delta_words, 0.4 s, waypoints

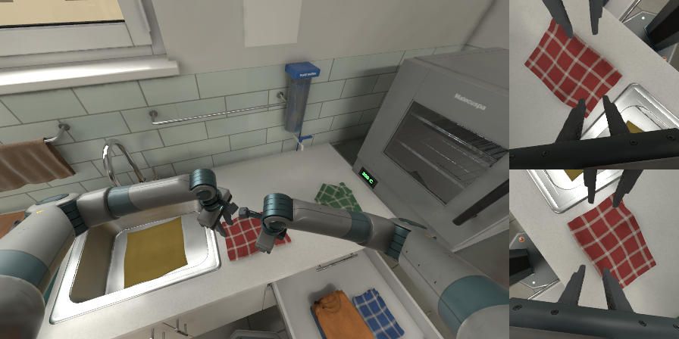R 36 670 305, -8 99 13, 38 -9 92, 37. L -104 670 361, 14 99 3, -38 8 -92, 37. Base. Head 3 45. Camera 1669, 0 71 71, 100 0 0

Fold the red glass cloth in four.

R left 69 down 14 near 4 tipnear 4 cw 29 tipright 1 open 3 L left 13 down 15 away 34 tipaway 1 cw 28 tipleft 3 open 3 B500500500
